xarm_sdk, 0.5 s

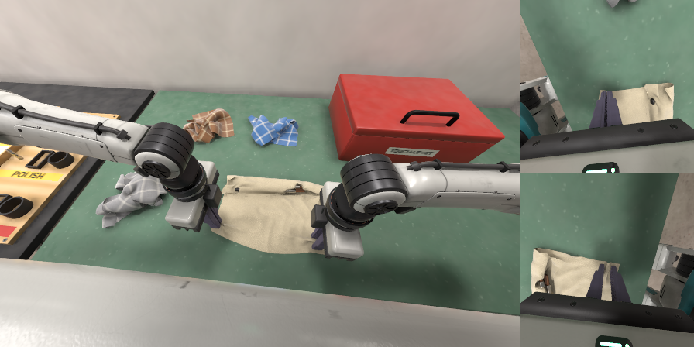R 281 -119 813, 0 0 -100, -100 2 0, 15. L 298 137 822, -1 -7 -100, 100 -5 -1, 2. Base. Head 6 54. Camera 142 7 1269, 58 6 -81, 10 -99 0
right.set_servo_cartesian([281.0, -118.9, 813.3, -179.9, 0.3, -90.9])
right.set_gripper_position(103)
left.set_servo_cartesian([298.4, 137.2, 822.2, -179.6, 3.9, 87.1])
left.set_gripper_position(14)
base.move(0.0, 0.0, 0.0)
head.move(5.8, 54.4)

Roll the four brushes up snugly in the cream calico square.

right.set_servo_cartesian([281.1, -119.9, 811.3, -179.9, 0.3, -90.9])
right.set_gripper_position(76)
left.set_servo_cartesian([298.5, 137.2, 822.3, -179.6, 3.9, 87.1])
left.set_gripper_position(33)
base.move(0.0, -0.1, 0.0)
